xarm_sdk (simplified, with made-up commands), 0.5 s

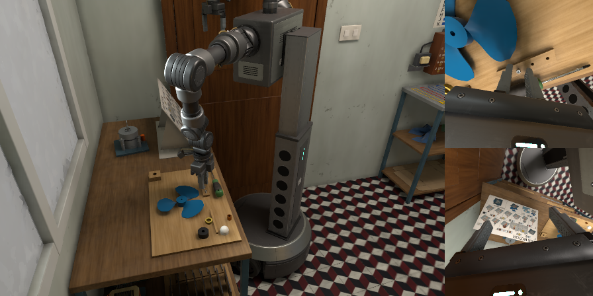R 311 45 534, -1 0 -100, -97 24 1, 110. L 65 534 43, 0 0 -100, 13 -99 0, 25. Base. Camera -556 1379 842, 45 -73 -52, -85 -52 -2
right.set_servo_cartesian([310.9, 45.0, 533.6, 179.5, -0.4, -103.9])
right.set_gripper_position(850)
left.set_servo_cartesian([65.1, 534.3, 42.6, -179.8, 0.0, 7.4])
left.set_gripper_position(191)
base.move(0.0, 0.0, 0.0)

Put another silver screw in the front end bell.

right.set_servo_cartesian([310.7, 44.9, 533.7, 179.5, -0.4, -103.9])
left.set_servo_cartesian([64.8, 534.1, 37.3, -179.7, 0.0, 7.4])
